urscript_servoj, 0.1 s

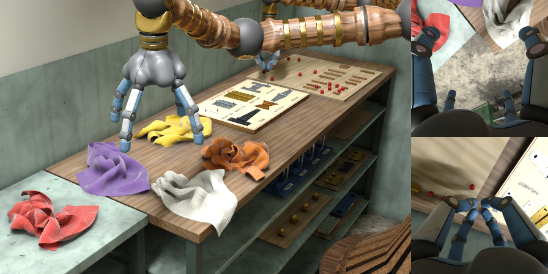R joints 50 73 -85 98 73 -98 -21, 706 -276 81, -1 -1 -100, 40 92 -1, 16, tips 0 -18 179, 18 0 179, 0 18 179, -18 0 179. L joints 19 78 61 80 -71 -116 -2, 520 800 259, 0 0 -100, 0 -100 0, 195, tips 0 110 179, 110 0 179, 0 -110 179, -110 0 179. Torso joints 276. Base. Camera -95 1694 746, 43 -79 -43, -87 -49 2
servoj([0.8703, 1.2722, -1.4773, 1.7022, 1.2817, -1.7045, -0.3624]) # right
rq_move(234) # right
set_thumb([0.000, -0.018, 0.179]) # right
set_index([0.018, 0.000, 0.179]) # right
set_middle([0.000, 0.018, 0.179]) # right
set_ring([-0.018, 0.000, 0.179]) # right
servoj([0.3338, 1.3583, 1.0639, 1.3956, -1.2400, -2.0163, -0.0274]) # left
rq_move(0) # left
set_thumb([0.000, 0.110, 0.179]) # left
set_index([0.110, 0.000, 0.179]) # left
set_middle([0.000, -0.110, 0.179]) # left
set_ring([-0.110, 0.000, 0.179]) # left
set_torso([0.276])
set_base([0.000, 0.000, 0.0000])

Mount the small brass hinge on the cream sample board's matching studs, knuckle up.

servoj([0.9229, 1.2781, -1.4683, 1.6502, 1.2746, -1.6957, -0.3371]) # right
set_torso([0.275])
set_base([0.000, 0.000, 0.0004])
